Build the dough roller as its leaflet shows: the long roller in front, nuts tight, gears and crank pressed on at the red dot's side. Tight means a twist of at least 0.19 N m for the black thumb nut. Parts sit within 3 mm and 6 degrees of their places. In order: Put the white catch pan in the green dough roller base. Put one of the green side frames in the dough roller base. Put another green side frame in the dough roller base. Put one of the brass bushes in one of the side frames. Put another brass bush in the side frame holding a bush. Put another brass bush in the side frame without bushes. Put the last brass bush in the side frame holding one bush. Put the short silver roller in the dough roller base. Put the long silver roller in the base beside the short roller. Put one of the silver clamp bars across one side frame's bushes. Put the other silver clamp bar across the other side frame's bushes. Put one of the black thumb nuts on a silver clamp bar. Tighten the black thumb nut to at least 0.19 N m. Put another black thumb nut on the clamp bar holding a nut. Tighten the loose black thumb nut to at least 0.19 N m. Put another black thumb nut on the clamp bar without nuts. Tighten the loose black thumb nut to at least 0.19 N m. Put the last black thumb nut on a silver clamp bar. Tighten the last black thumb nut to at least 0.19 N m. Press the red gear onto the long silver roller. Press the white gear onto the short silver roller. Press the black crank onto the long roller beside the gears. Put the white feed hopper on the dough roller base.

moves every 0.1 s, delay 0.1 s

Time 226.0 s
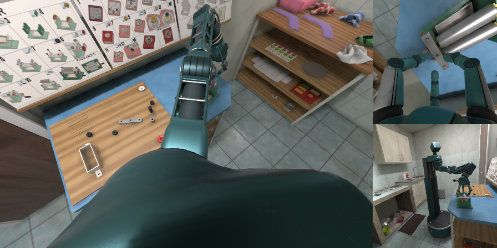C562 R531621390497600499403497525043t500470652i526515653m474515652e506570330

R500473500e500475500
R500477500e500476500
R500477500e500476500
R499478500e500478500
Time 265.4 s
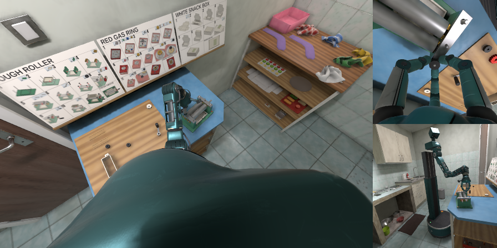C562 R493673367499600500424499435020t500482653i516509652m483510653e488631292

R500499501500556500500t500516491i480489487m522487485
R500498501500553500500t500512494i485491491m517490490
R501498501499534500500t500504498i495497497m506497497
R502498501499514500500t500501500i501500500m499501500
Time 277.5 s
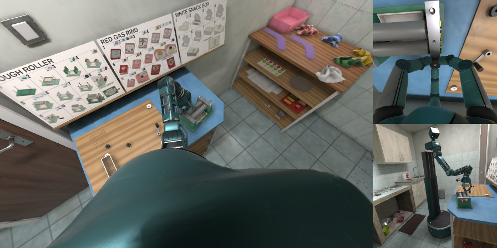C562 R493673368499600501401500487017t500483651i515509651m485508650e486625301

R499499501500515500500
Ri475485482m526485482
hold
hold
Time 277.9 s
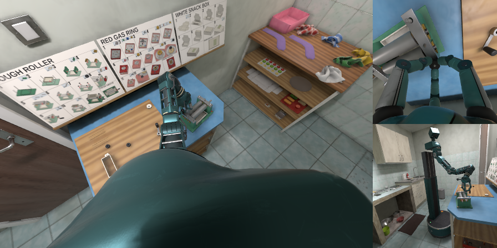C561 R493673367500600500402500517017t500484651i514508651m483510651e485620306

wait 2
Rt500510495i487492493m514492493
Rt500499500i499500500m501500500
Ri501500500m499500500
R500500502t500499500i501500500m499501500
Rt500499499i500500499m498501500
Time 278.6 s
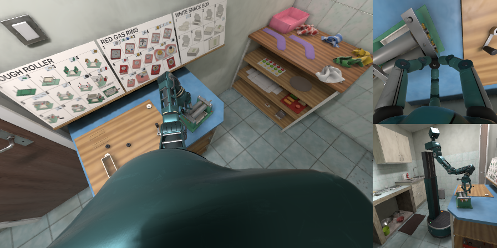C562 R493672368500600500402500518021t500482652i516509652m482510651e485620306

hold
hold
Rm501499500
R500497500m502499500
R500491500i498499499
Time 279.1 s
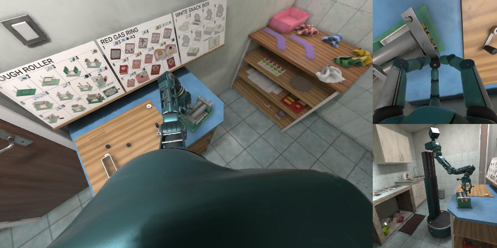C562 R493672368500600500402500518024t500481651i517510651m481511651e485620306

R500486497500497500500i499500499m500500499
R501484492501492500500
R501487485502488499500t500497501i503502501m498501501
R501491479502486499500t500496502i504502502m498501502
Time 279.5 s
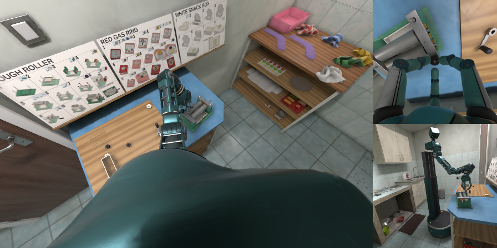C562 R493668366500600501401500514022t500481651i516509650m482510650e485622304

R499496475501487499500i504502502m498501502
R499501473500489500500t500497501
R498505474499491500500i502501500m499501500
R498507475498492500500
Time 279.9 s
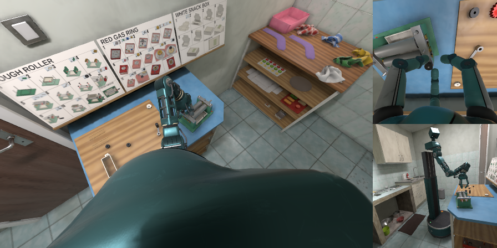C562 R493665357501600503400501495030t500477652i520511652m480512652e486630293

R498507478498493500500
R498506482498494501500
R499504488498496501500
R500502494499498500500
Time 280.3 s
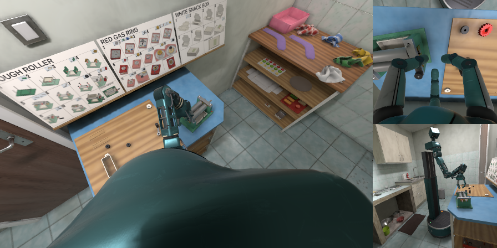C562 R492668348500600501401500485032t500476653i521512652m479512652e487635285

hold
hold
hold
hold
B500500502
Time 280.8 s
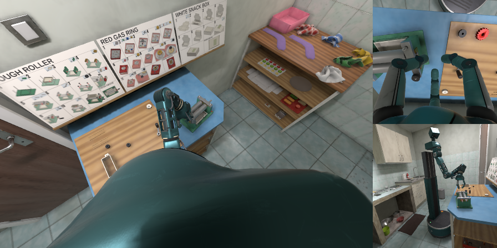C562 R492668346500600500401500483032t500476653i521512652m479512652e487636283

B500500510
B500500522
R499500500 B500500534
B500500545
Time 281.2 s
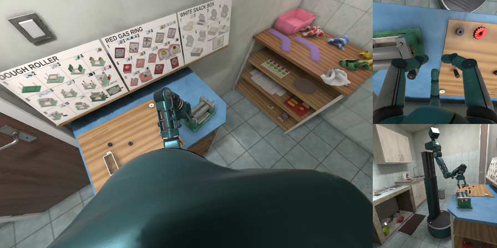C562 R492668346500600500401500483032t500476653i521512652m479512652e487636283

R498500500 B500500555
B500500564
B500500571
B500500577
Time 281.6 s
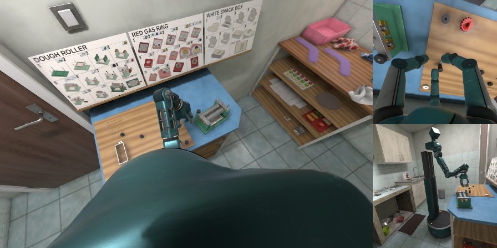C562 R492668346500600500401500483032t500476653i521512652m479512652e488636284

B500500580
B500500583
R499500500 B500500584
B500500582
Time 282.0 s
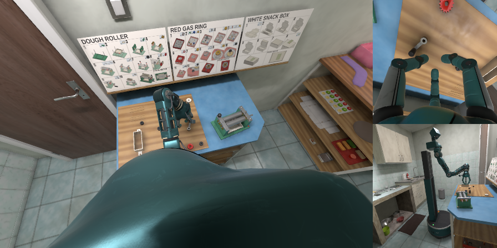C562 R492668346500600500401500483032t500476653i521512652m479512652e488636284

B500500579
B500500575
B500500568
B500500561
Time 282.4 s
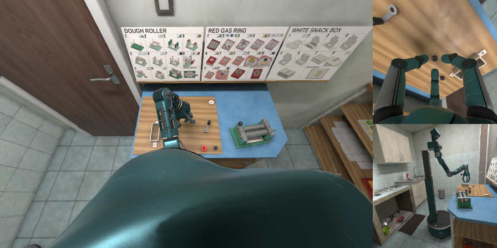C562 R492669346500600500401500483032t500476653i521512652m479512652e488636284

R501500500 B500500551
B500500541
B500500529
R501500500 B500500518
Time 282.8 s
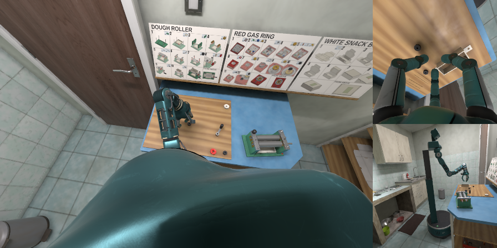C562 R492669346500600500401500483032t500476653i521512652m479512652e487636284

hold
R502500500
hold
hold
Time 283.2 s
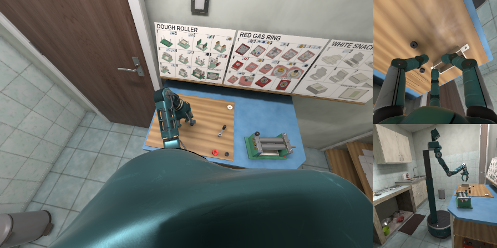C562 R492669346500600500401500483032t500476653i521512652m479512652e487636283

hold
hold
R499502505500497500500
R498505510500494500500
R496508516500490500500
